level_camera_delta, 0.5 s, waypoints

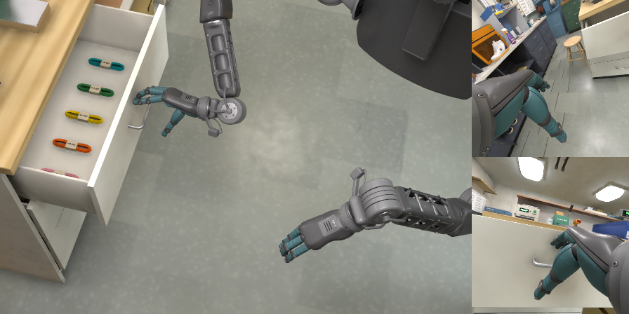R -179 1488 981, -76 64 -12, -61 -65 45, 96, tips 15 -12 123, 21 106 124, 4 106 125, -13 107 122. L 206 1353 571, -9 99 7, 94 6 35, 96, tips 15 12 123, 21 -106 124, 4 -106 125, -13 -107 122. Base. Camera 1620, 3 87 50, 100 -3 0

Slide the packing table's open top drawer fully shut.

R451499512t500500500i500500500m500500500r500500500 L500500500 B500500500
